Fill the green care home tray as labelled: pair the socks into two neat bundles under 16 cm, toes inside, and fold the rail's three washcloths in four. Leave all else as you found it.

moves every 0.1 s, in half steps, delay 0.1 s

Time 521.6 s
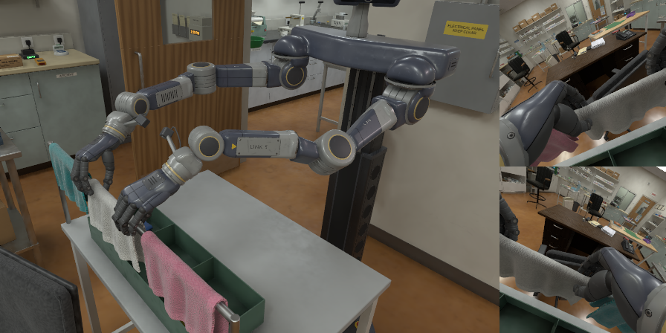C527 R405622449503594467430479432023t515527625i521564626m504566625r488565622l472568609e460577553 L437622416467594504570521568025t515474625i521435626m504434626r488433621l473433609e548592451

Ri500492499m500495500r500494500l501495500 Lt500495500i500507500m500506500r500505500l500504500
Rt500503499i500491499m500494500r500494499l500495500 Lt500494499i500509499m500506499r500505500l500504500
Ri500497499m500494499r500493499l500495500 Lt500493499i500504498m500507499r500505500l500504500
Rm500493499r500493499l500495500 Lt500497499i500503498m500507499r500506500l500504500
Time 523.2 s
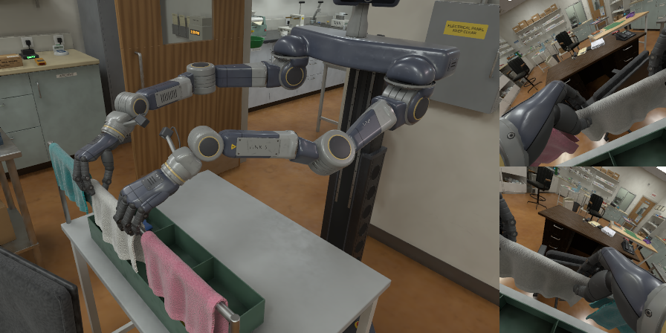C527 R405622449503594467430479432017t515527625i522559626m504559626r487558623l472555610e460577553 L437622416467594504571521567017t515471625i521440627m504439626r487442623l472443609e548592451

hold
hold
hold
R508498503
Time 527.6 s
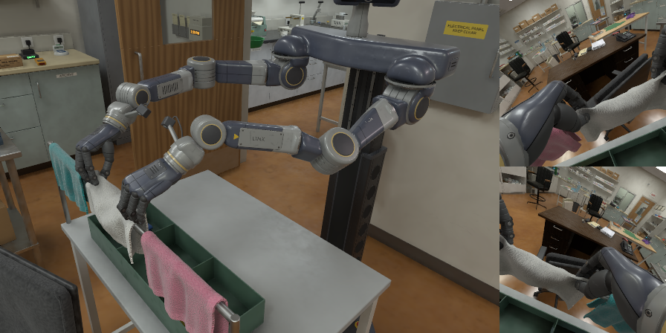C527 R406616450503594467430479432003t516536624i521553626m504554625r488552621l473549609e459572555 L438616417467594504570521568002t515462624i521446626m504445625r488451621l473449609e549590449

Re503536492
Re504542488
Re505540484 L503498502r500501500
Re508540483
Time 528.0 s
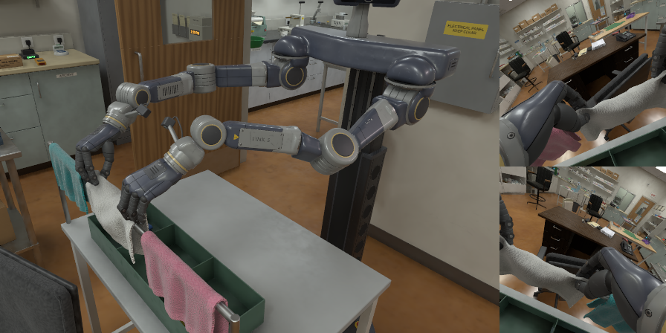C527 R406616450503594467430479432003t516536624i521553626m504554625r488552621l473549608e460578555 L438616417468594504571521568002t515462624i521446626m504445625r488452621l473450609e549590450

Re510544480
Re511538478
Re512534477
Re514532475 L504498501
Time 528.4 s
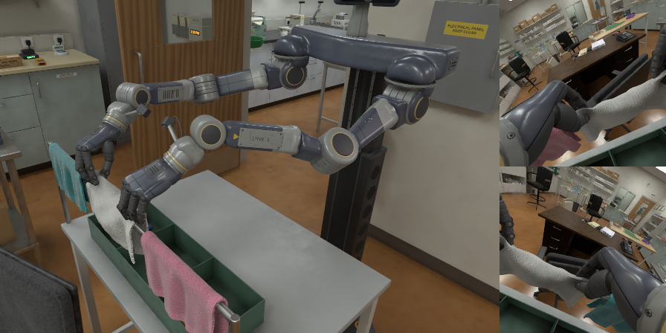C527 R406616450503594467430479432003t516536624i521553626m504554625r488552621l473549608e461587552 L438616417468594504570521568002t515462624i521446626m504445625r488453621l473450609e549590450

Re516532472
R504498501e517530470
Re518526469
Re519522472
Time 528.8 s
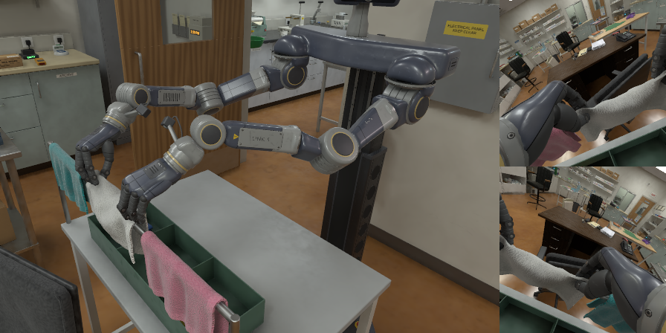C527 R406616450503594467430479432003t516536624i521553626m504554625r488552621l473549608e465596547 L438616417468594504570521568002t515462624i521446626m504445625r488453621l473450609e549590450

Re521520468
Re522518467
Re522514464
Re521510466
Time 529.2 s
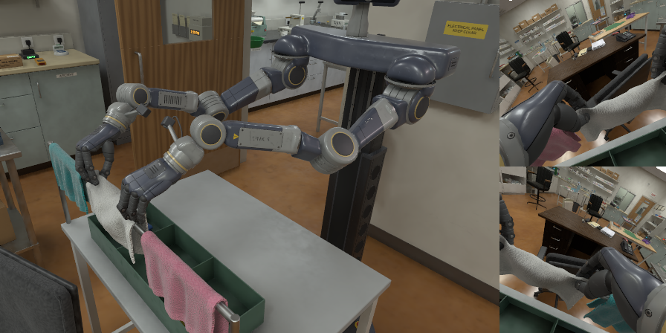C527 R406616450503594467430479432003t516536624i521553626m504554625r488552621l473549608e469600543 L438616417467594504570521568002t515462624i521446626m504445625r488453621l473450609e549590450

hold
R503494502 L504494501
R503488502 L505488504
R505482504502500501500 L505482504498500499500
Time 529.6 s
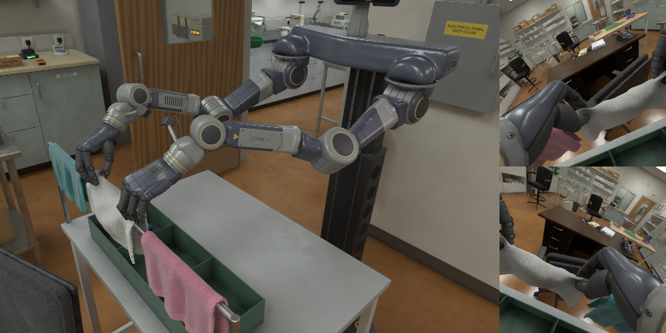C527 R406616450503594467430479432003t516536624i521553626m504554625r488552621l473549608e471601539 L438615417468594505570521568002t515462624i521446626m504445625r488453621l473450609e549590450

R506476505 L508476503
R506470505500502503500 L509470504497500500500
R508462509502502504500 L512464507496498499500
R510458510502500504500 L514460508
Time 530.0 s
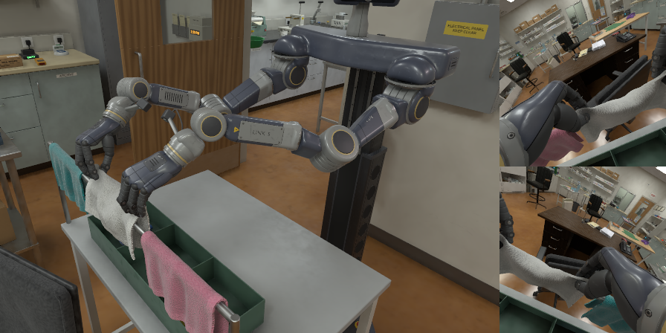C527 R407611451502595468429479433003t516536624i521553626m504554625r488552621l473549608e471600539 L439610418468595503570522568002t515462624i521446626m504445625r488453621l473450609e549588449

R513454512502500504500 L516456512497500498500
R518454516502502504500 L519454514496500499500
R524450518499502504500 L524450518496500499500
R530446523498500503500 L530448523497500500500e512488484
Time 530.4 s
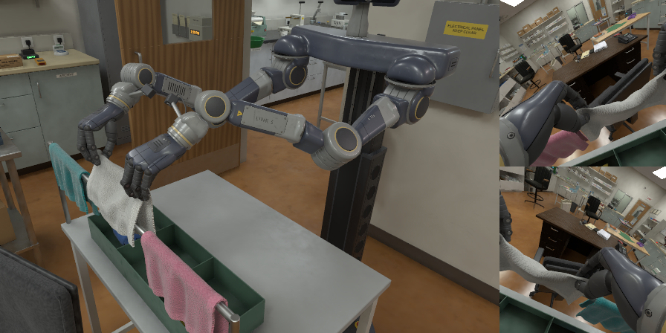C527 R409602453499595470430478433003t516536624i521553626m504554625r488552621l473549608e470599540 L441602420469595500570523567002t515462624i521446626m504445625r488453621l473450609e550586447

R537448528 L537448528498500503500
R542454531499500502500 L542456531
R542470531499500502500 L543470532499500502500
R542486531499500502500 L542486531
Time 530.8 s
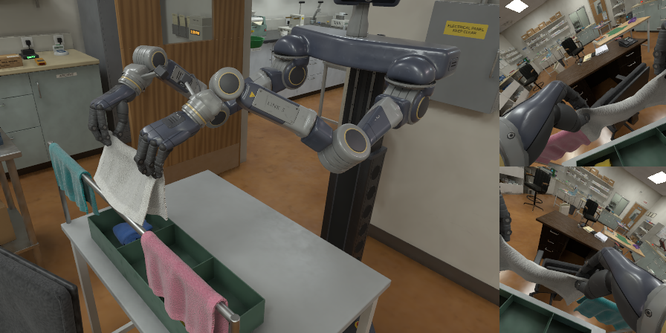C527 R415592459497595468430475433003t516536624i521553626m504554625r488552621l473549608e469600542 L448592425468595498570525567002t515462624i521446626m504445625r488453621l473450609e554586443

R543502532 L543502532
R546512532 L546512532500500500500
R550520530500498500500 L549522532499500502500
R553526530499498502500 L552526531e532534487
